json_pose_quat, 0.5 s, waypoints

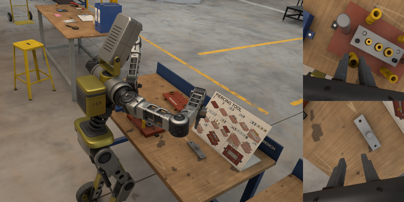R 375 -360 191, 0 0 -100, 87 -50 0, 33. L 248 32 104, 25 6 -97, 25 -97 1, 21. Base. Camera -527 -1165 1032, 51 69 -51, 83 -55 10
{"right": {"position": [0.375, -0.360, 0.191], "rotation": [0.000, -0.866, -0.500, 0.000], "gripper": 0.033}, "left": {"position": [0.248, 0.032, 0.104], "rotation": [0.013, -0.984, -0.124, -0.129], "gripper": 0.021}, "base": [0.000, 0.000, 0.000]}

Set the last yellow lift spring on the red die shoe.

{"right": {"position": [0.375, -0.360, 0.190]}, "left": {"position": [0.249, 0.033, 0.099], "rotation": [0.017, -0.984, -0.122, -0.130], "gripper": 0.000}, "base": [0.001, 0.000, 0.000]}
